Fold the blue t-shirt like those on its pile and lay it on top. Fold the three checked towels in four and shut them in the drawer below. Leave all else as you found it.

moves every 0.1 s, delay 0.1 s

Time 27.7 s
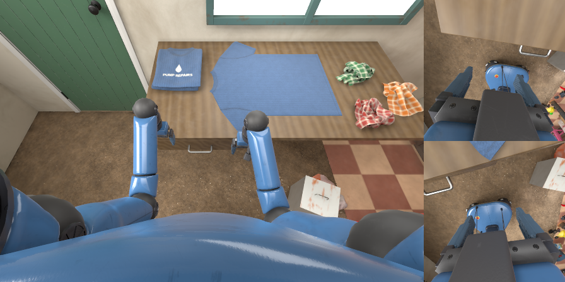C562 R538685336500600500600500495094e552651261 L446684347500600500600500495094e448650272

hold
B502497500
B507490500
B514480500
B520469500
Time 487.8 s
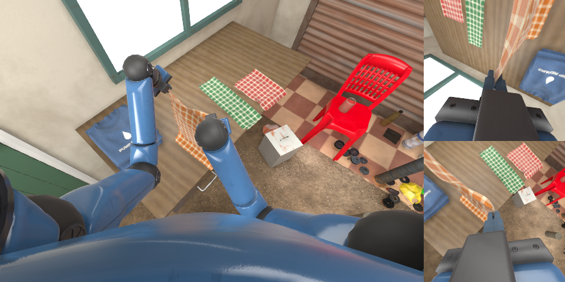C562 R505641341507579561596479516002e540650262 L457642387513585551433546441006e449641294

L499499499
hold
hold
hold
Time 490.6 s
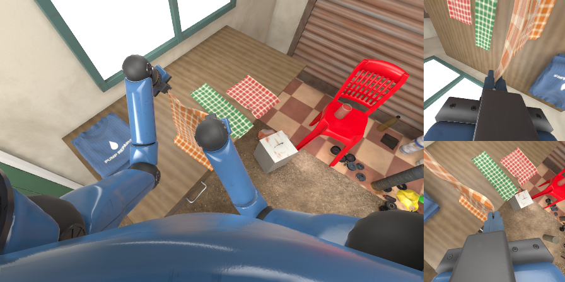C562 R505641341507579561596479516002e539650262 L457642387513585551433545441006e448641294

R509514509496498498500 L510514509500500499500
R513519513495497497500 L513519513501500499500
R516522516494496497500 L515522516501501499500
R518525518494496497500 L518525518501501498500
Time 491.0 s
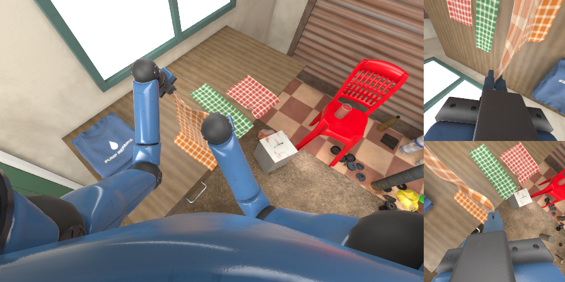C562 R511649346507583555595477522002e542650263 L463650393514585551434547441006e451641294

R519527520493496496500 L519527520501500498500
R520529521492496496500 L520529521501500498500
R521529521492495496500 L521530521501500498500
R521530521492495495500 L521531522501501498500
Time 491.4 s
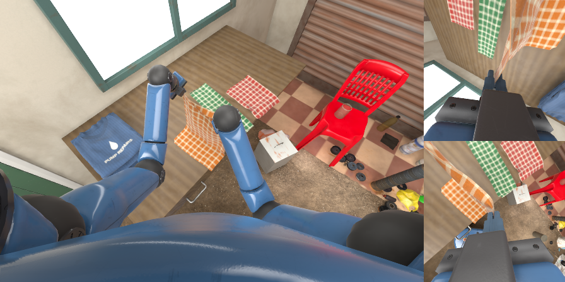C562 R519662355509589545592475531002e545649266 L471663402517584552435549442006e453639296

R521530521492495495500 L522531522501501498500
R521529521493495496500 L521529521502500498500
R520527520493496496500 L520528519
R518525518493496496500 L518525518501500498500
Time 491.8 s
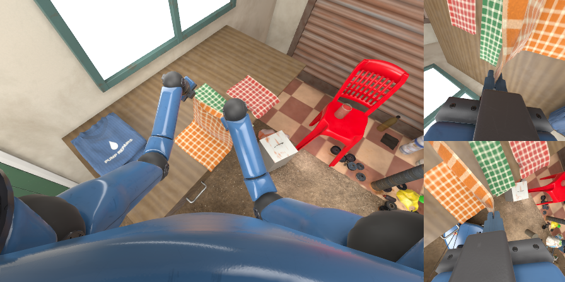C562 R529675364512593535587473541002e546647273 L481676411519583553436551443006e456636301

R516521516494496497500 L516523517
R514518513495497497500 L514520514501501499500
R511515511496498497500 L511515511501501499500
R506508506 L506508506
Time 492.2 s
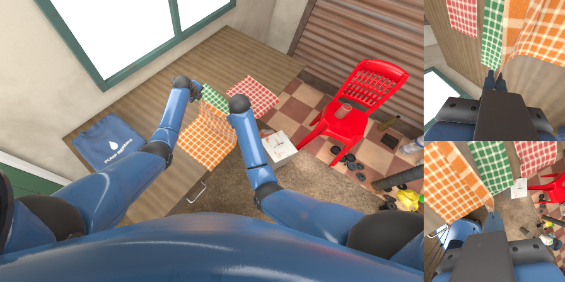C562 R535684371515595527584473547002e546645279 L487686417521582553436553444006e459630308

R501502501
hold
hold
hold
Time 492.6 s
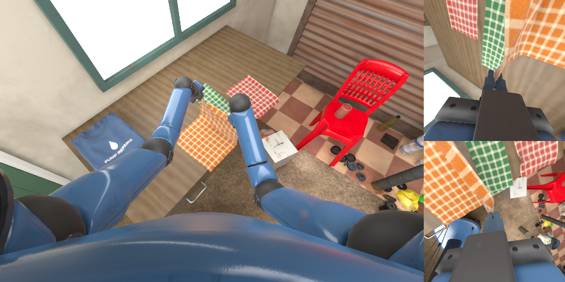C562 R535684371515595527584473547002e546645280 L487686418522582553436553444006e459630309

hold
R501500501 L501500501
L501500502
R501500501
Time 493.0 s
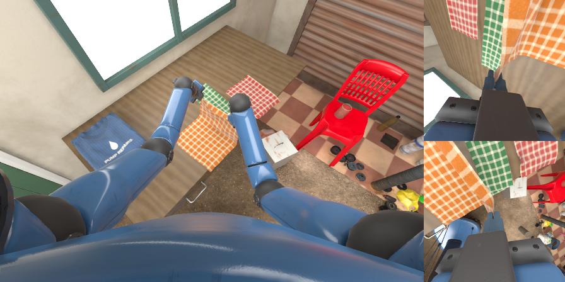C562 R535684371515595527584473547002e546645280 L488686418522582553436553444006e460629309

hold
hold
hold
hold
hold
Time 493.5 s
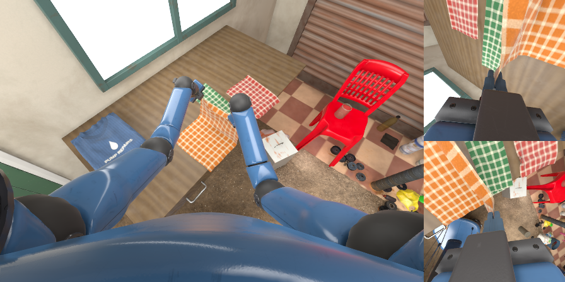C562 R536684372515595527584473547002e546645280 L488686418522582553436553444006e460629309

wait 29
R499504499499498499500 L498504498500499499500
R498509498499496498500 L495509496499499498500
R496513498499496498500 L492512494499499498500
R495515497499496498500 L490512493499499498500
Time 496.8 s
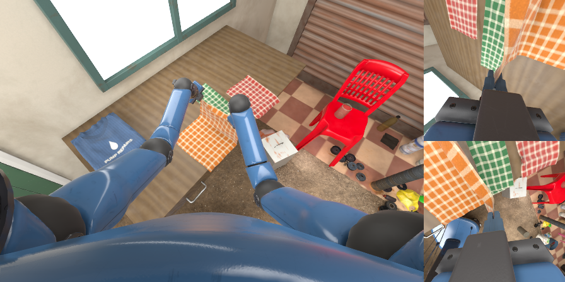C562 R535687371516595527582472550002e546645279 L486689417523582553438554443006e458630308

R494516495499495497500 L490514491499499498500
R493516492499495497500 L489516489499500498500
R491517489499495497500 L488517486498500499500
R488518486499495497500 L487517485498500499500
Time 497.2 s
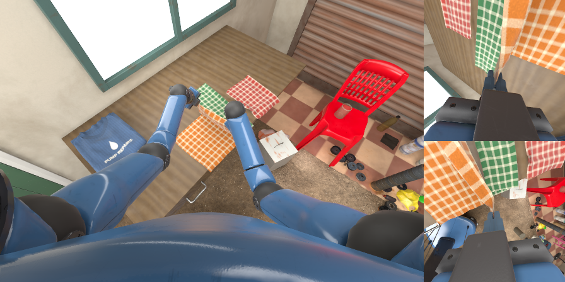C562 R532694369518595526577470556002e545646277 L481696413525582552440555442006e456634304

R486520483499495497500 L485519483498501498500
R484521480500495497500 L484519482498501498500
R483521480500496497500 L483521481497501498500
R483522480500496497500 L483522481497501499500
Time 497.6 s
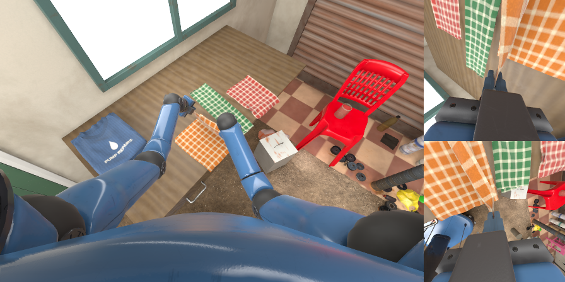C562 R526704361521594527571467562002e544648271 L475704406527583548441554440006e452638299

R483523481500496497500 L483523481498501499500
R483525481500496497500 L483524480498501498500
R482524481500496497500 L483523480498500498500
R482524480500496497500 L483523480498500498500
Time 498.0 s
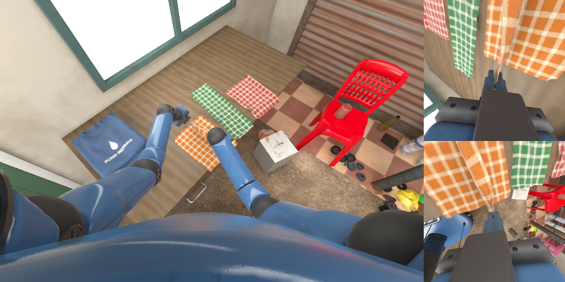C562 R518714353524593528565463566002e542649267 L467715397530584545441553439006e448641294

R483522481501497497500 L484521481498501499500
R484521481501499498500 L484520482498501499500
R485520482501499498500 L485519483
R485518484501499499500 L485517484499500499500
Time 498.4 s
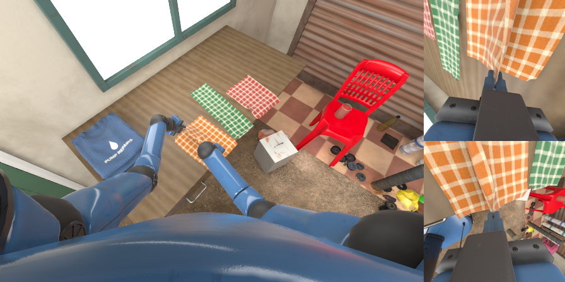C562 R511724345527591530562460568002e540649265 L460724389532585542442553438006e445643290

R486516486501500499500 L487515485499500499500
R488514486501500499500 L488513487499500499500
R490512487501500499500 L489512488499501499500
R491510490501500499500 L491510490
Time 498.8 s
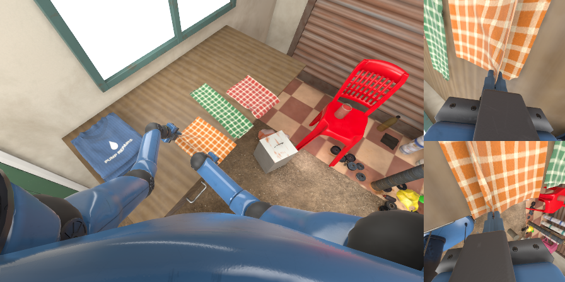C562 R505731338529590532560457567002e537649264 L454731383533585541443553437006e443644288

R494506495 L495506494
hold
hold
hold
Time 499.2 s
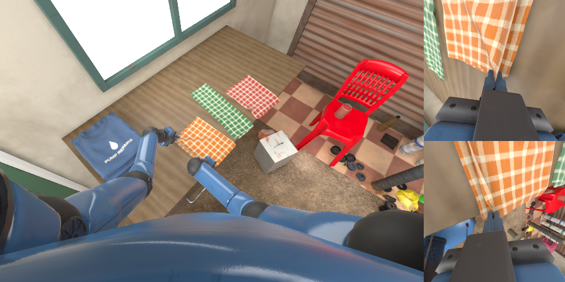C562 R503733336529590532560456567002e536648264 L452733381534585541442553438006e443644288

hold
hold
R500500499
hold
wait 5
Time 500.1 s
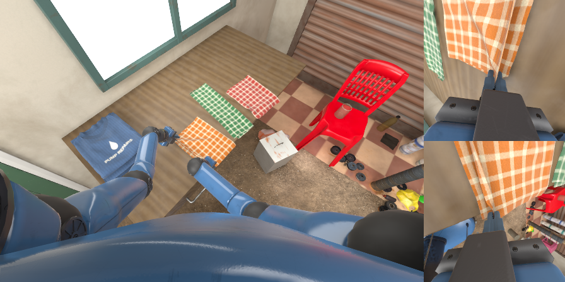C562 R503733336529590532560456567002e536648264 L452733381534585541442553438006e442644288

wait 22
R500499500500500500510 L500499499500500499509
R500499500500500500513 L499498499500500499510
R500499499 L499498500500500500507
R499499499501500500520 L499497500500500500517
R499498499 L499496500
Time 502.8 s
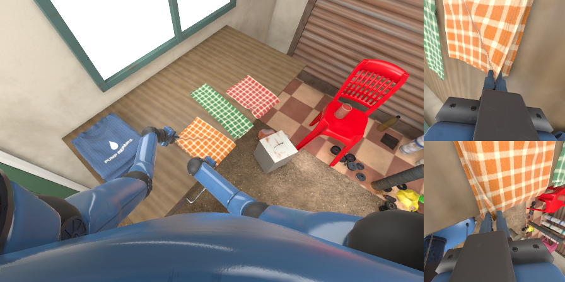C562 R503733336529590532560456567022e536648264 L452732381534585541443553438010e442644287

R499497499500500500505 L498495501
R500495497 L497494503
R500494496500500500504 L494494506
R502493495 L491493509
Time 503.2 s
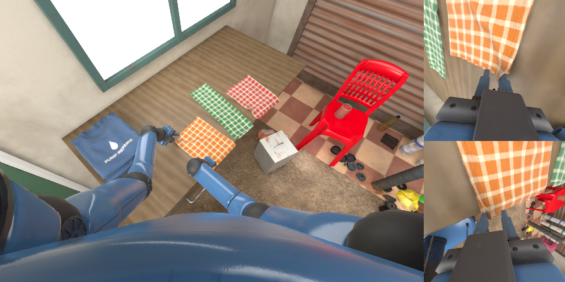C562 R503731335529590533560456567035e537649262 L451730382535585541443553438023e442644288

R504492494 L490493511
R504493494 L490494510
R503494495 L492494509
L495496505
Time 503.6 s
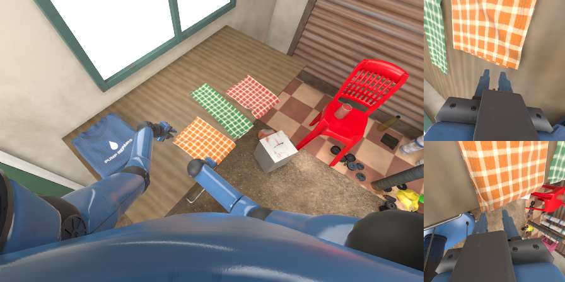C562 R504728333529590533560456567035e540650259 L447727386535585541443553438023e440641292

R500498500500500500503 L498498502
hold
hold
hold
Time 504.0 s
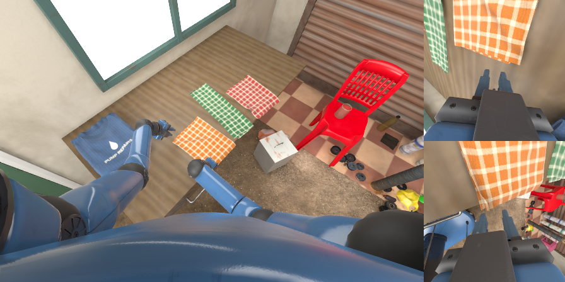C562 R504728332529590533560456567035e540650259 L446727387535585541443553438023e439641293

hold
hold
hold
R499492497 L499491498
R497484495 L498482497
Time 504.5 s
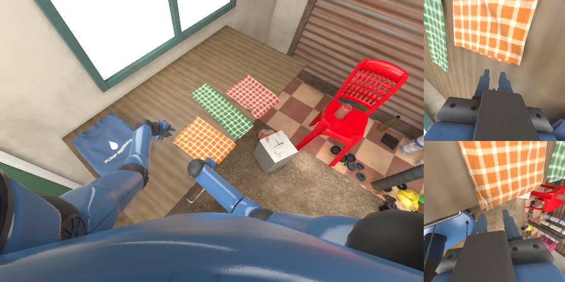C562 R504727332529590533560456567038e541650259 L446726387535585541443553438023e440642292

R498479494 L498476496
R500476494 L498473494
R501473495 L498473491
R502472496 L498474489500499500503
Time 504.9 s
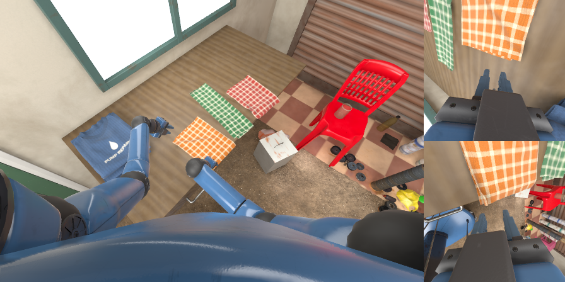C562 R503718330529590533560456567038e543651256 L445716385534585541443553438023e441645284

R505472496499496500500 L498477487501496500500
R507472496497492501503 L498481486501493499508
R511472496496489501500 L499483482502490499500
R515471498496487501505 L501483477503487499504
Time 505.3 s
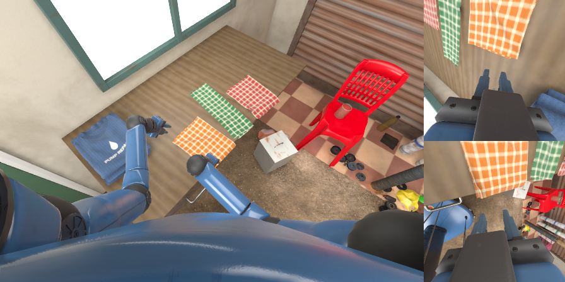C562 R506705328525591533555459573038e548652252 L444706379531584544448554434031e443649273

R521471500496487502500 L504484472503486498500
R526471501495487502500 L505484468502486498505
R531473503495487501500 L507486464502487499500
R535474505496486501504 L508488462503487499503
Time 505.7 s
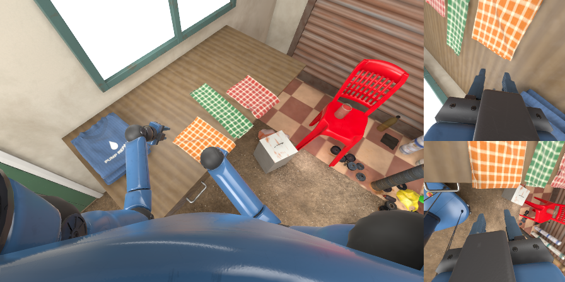C562 R515692328516594530540466585043e553653247 L445699366523581553464558427040e447653253

R538475506496487501500 L509490459503487498500
R540477506496488501500 L510491457502488498504
R541479507496488501500 L512493457502489499500
R541482508496489501503 L511494458502489499503
